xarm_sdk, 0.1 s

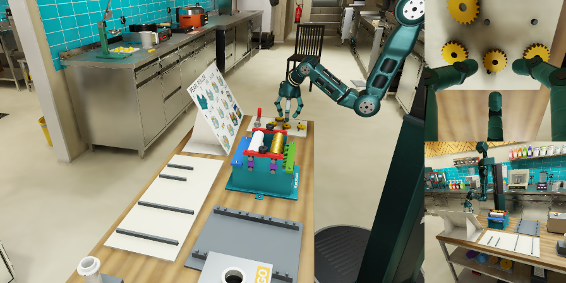R 370 229 68, 0 0 -100, -94 -34 0, 48, tips 0 -32 152, 28 16 152, -28 16 152. Base. Camera -646 1012 603, 82 -34 -47, -39 -92 -3
arm.set_servo_cartesian([370.4, 228.5, 67.8, 179.9, 0.1, -69.9])
arm.set_gripper_position(277)
arm.move_thumb(0.0, -32.5, 152.4)
arm.move_index(28.0, 16.1, 152.4)
arm.move_middle(-28.0, 16.2, 152.4)
base.move(0.0, 0.0, 0.0)

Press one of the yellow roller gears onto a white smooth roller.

arm.set_servo_cartesian([371.2, 228.1, 42.3, 180.1, 0.1, -69.4])
arm.set_gripper_position(279)
arm.move_thumb(0.0, -32.5, 152.3)
arm.move_index(28.2, 16.5, 152.3)
arm.move_middle(-28.2, 16.5, 152.4)
